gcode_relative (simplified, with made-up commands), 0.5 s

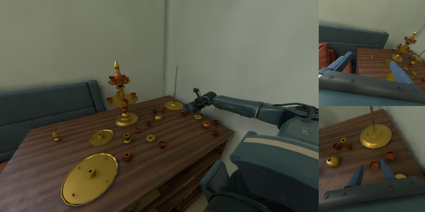R 476 -598 68, 71 -13 -69, -17 -98 0, 48. L 468 313 337, 86 -42 -29, -44 -90 0, 110. Base. Head -39 29. Camera 100 -57 441, 68 -55 -48, -63 -78 0

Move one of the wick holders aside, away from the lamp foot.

T1 G91 G1 X7.2 Y-3.0 Z-11.4
